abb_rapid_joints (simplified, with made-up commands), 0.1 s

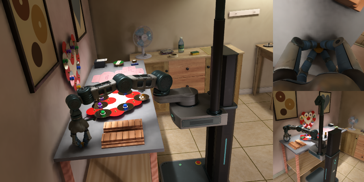R joints 1 -26 71 32 0 77 -39, 720 234 10, 0 0 -100, 43 90 0, 21, tips 0 -19 157, 19 0 157, 0 21 157, -20 0 157. Torso joints 584. Base. Camera 390 1329 793, -1 -91 -41, -100 5 -9
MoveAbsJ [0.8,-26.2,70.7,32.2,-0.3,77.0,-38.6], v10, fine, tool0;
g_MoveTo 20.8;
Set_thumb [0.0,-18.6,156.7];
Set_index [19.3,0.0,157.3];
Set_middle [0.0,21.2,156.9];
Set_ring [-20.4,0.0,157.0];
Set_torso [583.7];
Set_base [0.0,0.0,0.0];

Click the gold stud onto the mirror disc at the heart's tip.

MoveAbsJ [0.5,-25.9,70.1,32.1,-0.4,77.6,-38.6], v40, fine, tool0;
g_MoveTo 5.8;
Set_thumb [0.0,-9.7,152.4];
Set_index [3.7,0.0,149.4];
Set_middle [0.0,6.4,149.8];
Set_ring [-5.5,0.0,149.8];
Set_base [0.2,0.0,0.0];
